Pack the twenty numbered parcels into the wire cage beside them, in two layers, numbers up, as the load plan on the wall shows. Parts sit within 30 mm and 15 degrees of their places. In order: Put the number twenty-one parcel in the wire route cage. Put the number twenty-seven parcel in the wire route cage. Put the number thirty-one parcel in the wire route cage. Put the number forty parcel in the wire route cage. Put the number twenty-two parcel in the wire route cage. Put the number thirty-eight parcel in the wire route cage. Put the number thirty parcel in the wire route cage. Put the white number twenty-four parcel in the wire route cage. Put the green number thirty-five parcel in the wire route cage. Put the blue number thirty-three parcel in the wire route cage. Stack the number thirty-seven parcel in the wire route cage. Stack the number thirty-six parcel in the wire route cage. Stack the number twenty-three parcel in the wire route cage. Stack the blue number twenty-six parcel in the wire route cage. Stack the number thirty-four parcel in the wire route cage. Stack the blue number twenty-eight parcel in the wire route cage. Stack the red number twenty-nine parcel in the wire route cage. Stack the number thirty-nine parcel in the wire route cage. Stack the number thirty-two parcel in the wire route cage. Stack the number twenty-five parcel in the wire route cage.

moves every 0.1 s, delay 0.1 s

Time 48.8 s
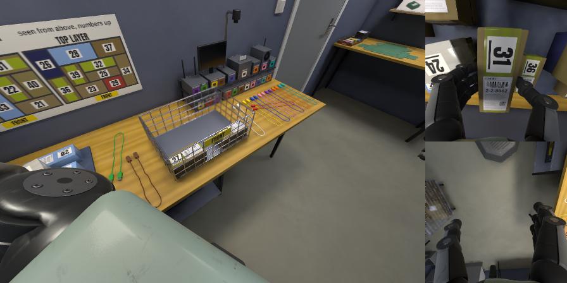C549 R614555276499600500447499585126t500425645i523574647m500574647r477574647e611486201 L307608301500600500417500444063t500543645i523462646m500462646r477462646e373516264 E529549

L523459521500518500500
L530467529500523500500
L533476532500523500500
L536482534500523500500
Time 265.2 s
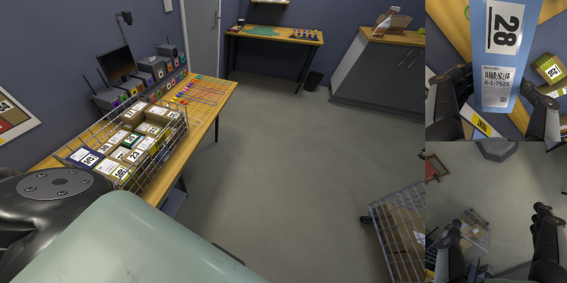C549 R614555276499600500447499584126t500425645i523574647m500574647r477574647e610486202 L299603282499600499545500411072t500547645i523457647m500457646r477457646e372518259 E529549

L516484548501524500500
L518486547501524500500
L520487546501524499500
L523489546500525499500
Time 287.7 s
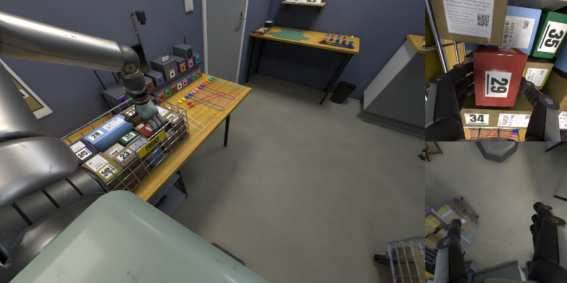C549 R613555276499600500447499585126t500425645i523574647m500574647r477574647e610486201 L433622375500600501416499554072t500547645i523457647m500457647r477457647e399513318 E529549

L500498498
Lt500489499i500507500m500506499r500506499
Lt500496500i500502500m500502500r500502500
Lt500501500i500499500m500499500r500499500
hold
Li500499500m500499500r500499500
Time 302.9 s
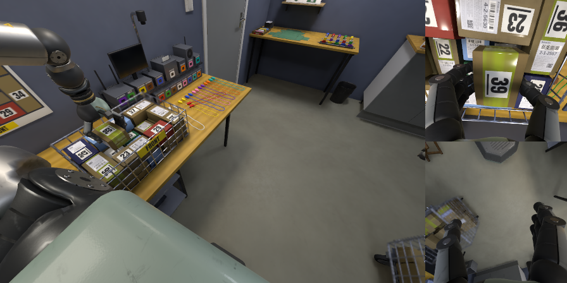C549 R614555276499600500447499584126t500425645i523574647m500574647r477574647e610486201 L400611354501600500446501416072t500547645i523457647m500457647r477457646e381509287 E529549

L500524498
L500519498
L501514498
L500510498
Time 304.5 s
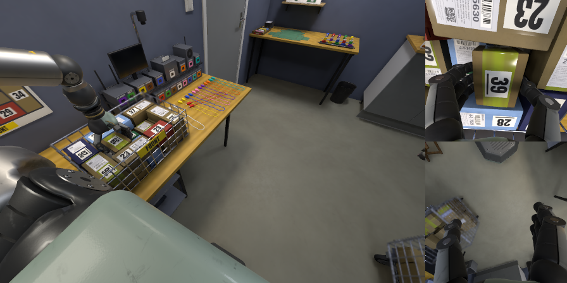C549 R614555276499600500447499584126t500425645i523574647m500574647r477574647e610486201 L400622354501600501446501416076t500549645i523455647m500455647r477455647e379514291 E529549

Lt500503500i500497500m500497500r500497500
hold
Lt500502500
Lt500500499i500498500m500498500r500498500
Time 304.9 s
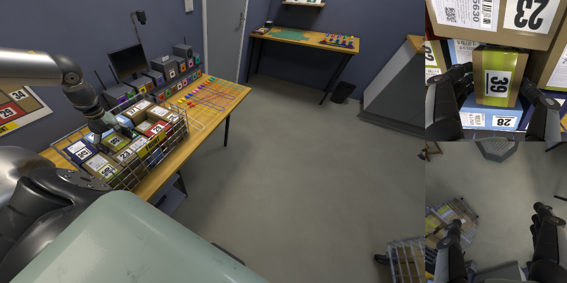C549 R614555276499600500447499585126t500425645i523574647m500574647r477574647e610486201 L400622354501600501446501416081t500552645i523453647m500453647r477453647e379514291 E529549

L500496498498501502500t500499500
L500491497494501504500
L499489497491501506500
L498491496489500508500e517495528
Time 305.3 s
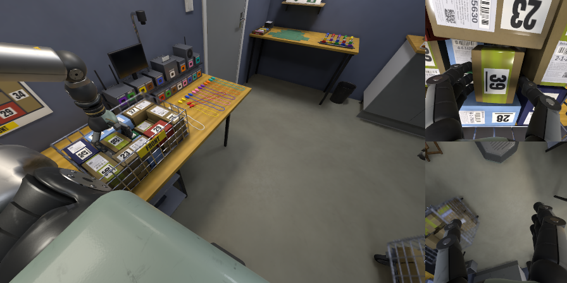C549 R614555276499600500447499585126t500425645i523574647m500574647r477574647e610486201 L399619354496600493445492417081t500551645i523451647m500452647r477452647e381514295 E529549

L497495493490500507500e519489523
L495498489e511488507
L495498489e502492496
L497498492
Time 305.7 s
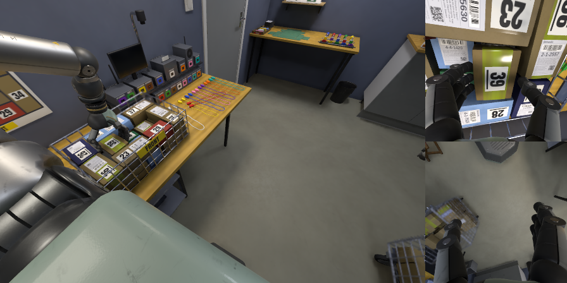C549 R613556276499600500447499585126t500425645i523574647m500574647r477574647e610486200 L397619350490598484446481418078t500548645i523451647m500451647r477451647e386510299 E529549

hold
Lt500505500
Lt500507499
L500498499t500501500i500503500m500503500r500504500
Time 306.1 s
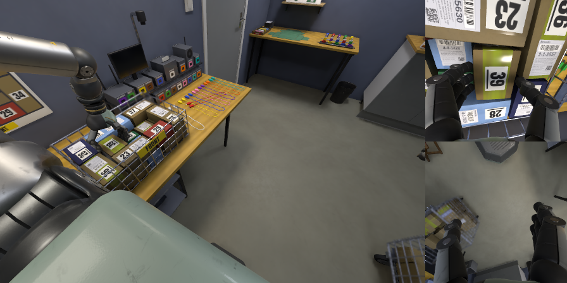C549 R613555276499600500447499585126t500425645i523574647m500574647r477574647e610486201 L397618350490598484446481418077t500546645i523451647m500451647r477451647e386510299 E529549

L502495502t500497500i500507500m500507500r500507500
L503489504t500492500i500510500m500510500r500510500
L504482504t500501500i500501500m500500499r500501500
L501475504500501500500t500496500i500501500m500501500r500502500
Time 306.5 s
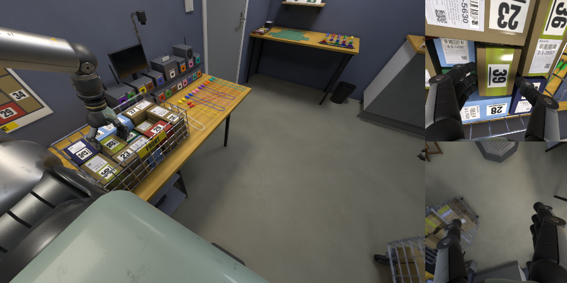C549 R614555276499600500447499585126t500425645i523574647m500574647r477574647e610486201 L398614352490598484446481418067t500543645i523458647m500458647r477459647e387508300 E529549

L495469504501503500500t500499500i500502500m500502500r500502500e512480493
L483468508502506499500t500496500i500505500m500505500r500505500e512478491
L470472514503510497500t500496500i500505500m500505500r500505500e508485492
L461479518504513496500i500501500m500501500r500501500
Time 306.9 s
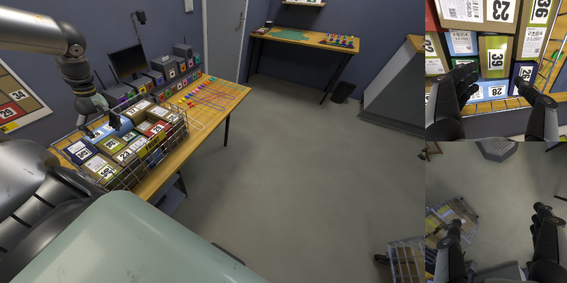C549 R613555276499600500447499585126t500425645i523574647m500574647r477574647e610486201 L390601357490599488439484423063t500541645i523461647m500461647r477461647e391500296 E529549

L457486520504514497500t500491499i500504500m500504500r500504500
L455491522504514497500t500498500i500502500m500502500r500501500
L455496522504514496500t500495499i500504500m500504500r500504500
L457501520504514496500t500502500i500501500m500501500r500499500
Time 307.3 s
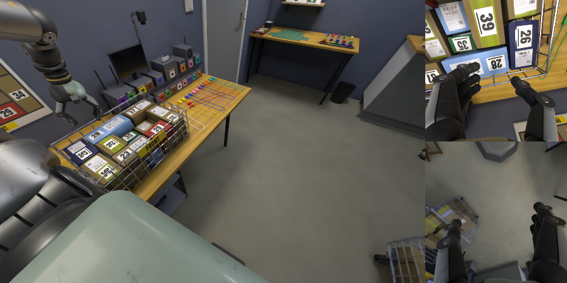C549 R614555276499600500447499584126t500425645i523574647m500574647r477574647e610486201 L371597367495600495423493437056t500537645i523463647m500463647r477464647e392501299 E529549

L462506518504513497500r500499500
L471510514503511498500i500499500m500499500r500499500
L481513508502508498500
L491511503501504499500
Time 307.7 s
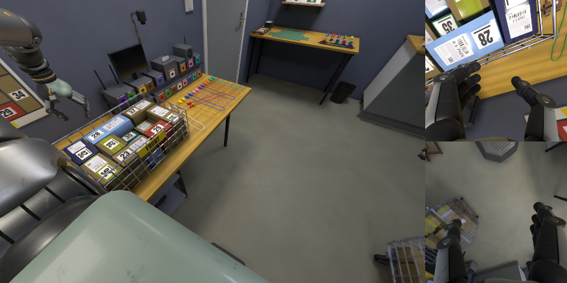C549 R614555276499600500447499584126t500425645i523574647m500574647r477574647e610486201 L358602373500600499413499450057t500538645i523464647m500464647r477463647e391508305 E529549

L497504500501502500500
hold
hold
hold
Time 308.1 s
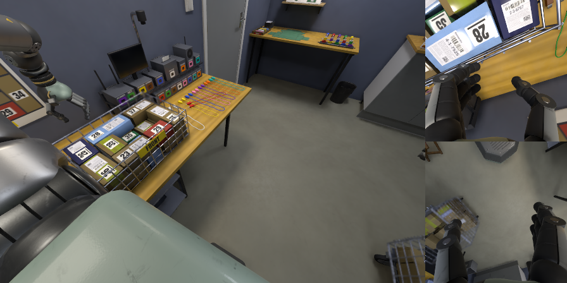C549 R614555276499600500447499585126t500425645i523574647m500574647r477574647e610486201 L357603374500600500412500452057t500538645i523463647m500463647r477463647e391509306 E529549

B497500503
B489501513
B477503528
B465504542
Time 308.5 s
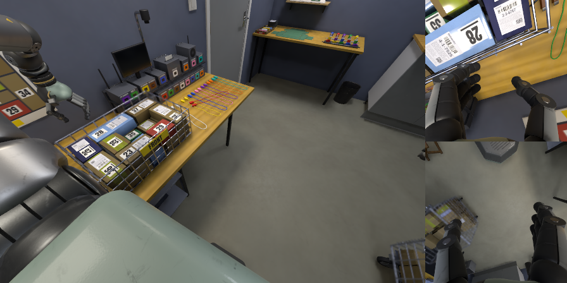C549 R613556275499600500447499585126t500425645i523574647m500574647r477574647e608486199 L357603373499600499412499452057t500538645i523463647m500463647r477463647e389509304 E529549

B455504553
B447503562
B442503568
B441504571
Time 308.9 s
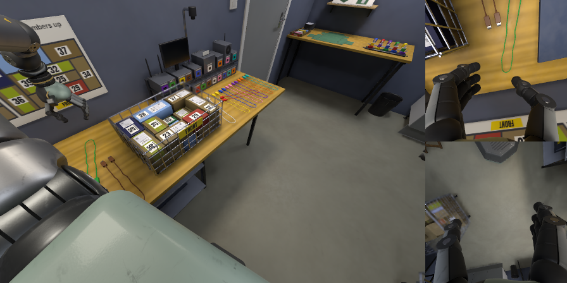C549 R613555275499600500446499584126t500425645i523574647m500574647r477574647e611486200 L357604373500600500412500452057t500538645i523463647m500463647r477463647e391509305 E529549

B442504571
B444503567
B448503563
B456503554
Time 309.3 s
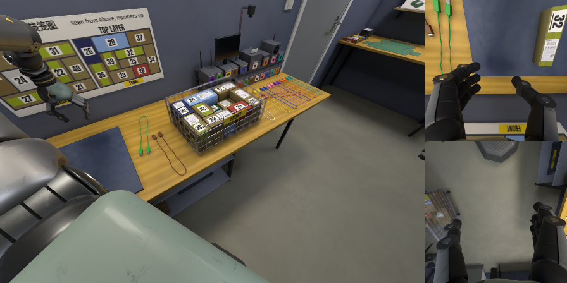C549 R614555276499600500447499585126t500425645i523574647m500574647r477574647e611486201 L358603374500600500412500452057t500538645i523463647m500463647r477463647e391509306 E529549

B465503543
B475502530
B488501515
hold
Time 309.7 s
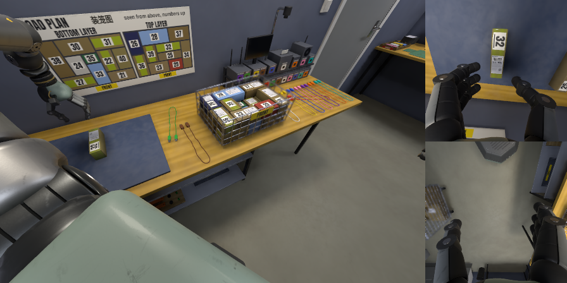C549 R614555276500600501447499585126t500425645i523574647m500574647r477574647e611486202 L358603374500600500412500452057t500538645i523463647m500463647r477463647e392509307 E529549

hold
hold
hold
hold
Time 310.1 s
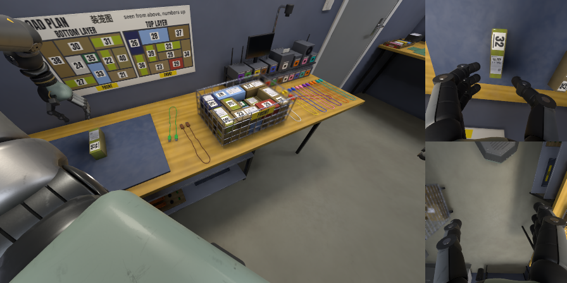C549 R614555276499600500447499585126t500425645i523574647m500574647r477574647e610486200 L357603374499600500412499452057t500538645i523463647m500463647r477463647e390509305 E529549

hold
hold
hold
hold
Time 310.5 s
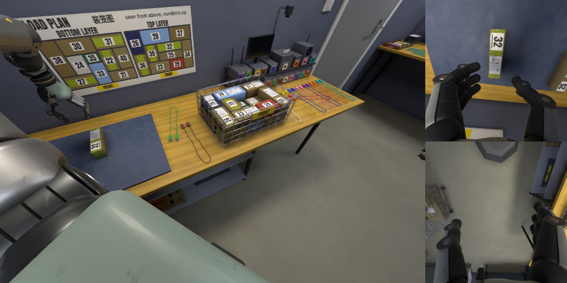C549 R614555276499600500447499584126t500425645i523574647m500574647r477574647e610486201 L358603374500600500412500452057t500538645i523463647m500463647r477463647e391509306 E529549

L501501499
L501511497
L502523497
L502535498
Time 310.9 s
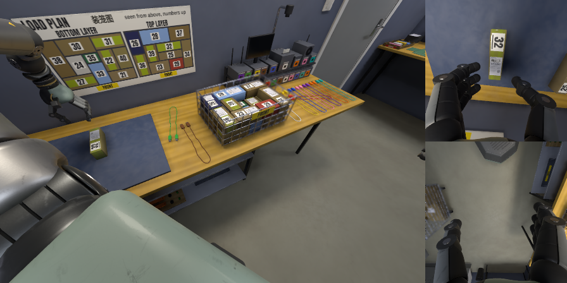C549 R614555276499600500447499585126t500425645i523574647m500574647r477574647e610486201 L358609374500600500412500452057t500538645i523463647m500463647r477463647e389511306 E529549

L502544499500501500500
L501546499
L501543498
L501538498
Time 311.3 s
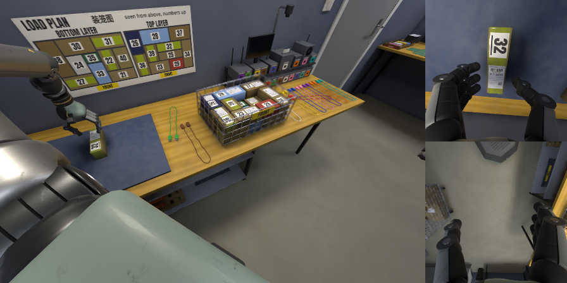C549 R614555276499600500447499584126t500425645i523574647m500574647r477574647e610486201 L358629373500600499412500453057t500538645i523463647m500463647r477463647e385523308 E529549

L500530498501500500500
L500522499
L501516499
L500507498
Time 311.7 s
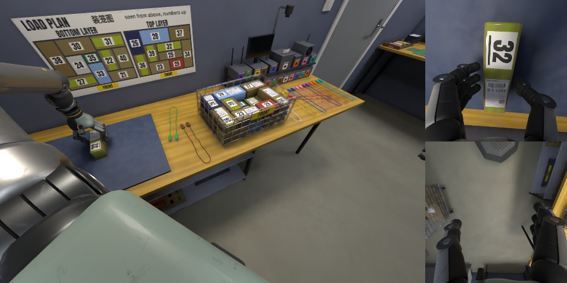C549 R614555276499600500447499584126t500425645i523574647m500574647r477574647e610486201 L358640374500600500412500453057t500538645i523463647m500463647r477463647e383530310 E529549

L500501498
hold
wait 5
Lt500497500i500504500m500503500r500504500
L501498498t500493500i500507500m500507500r500507500
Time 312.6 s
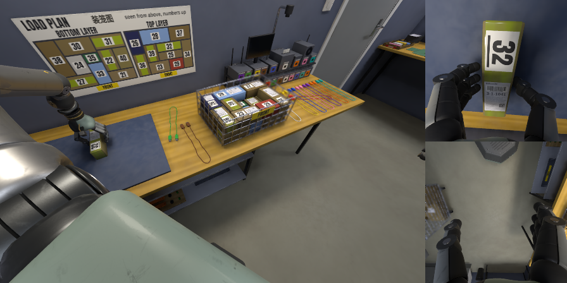C549 R614555276499600500447499584126t500425645i523574647m500574647r477574647e610486201 L358641373500600500412500453057t500538645i523464647m500463647r477464647e383530310 E529549

Lt500490500i500510500m500510500r500510500
Lt500497500i500501500m500501500r500501500
Lt500494498i500501499m500501499r500501499
L500499498t500489497i500503499m500503499r500503499
Lt500487497i500506499m500505499r500506499
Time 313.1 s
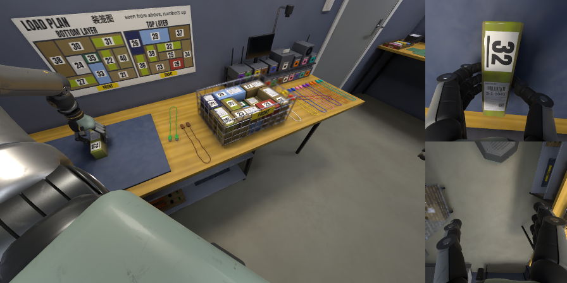C549 R614555276499600500447499584126t500425645i523574647m500574647r477574647e610486201 L358640373500600500412500453047t500533645i523468647m500468646r477468646e383530310 E529549

Lt500487497i500509498m500508499r500509499
L501492499
L501480499500502500500t500487497i500509498m500508498
L503466500500506500500m500508499
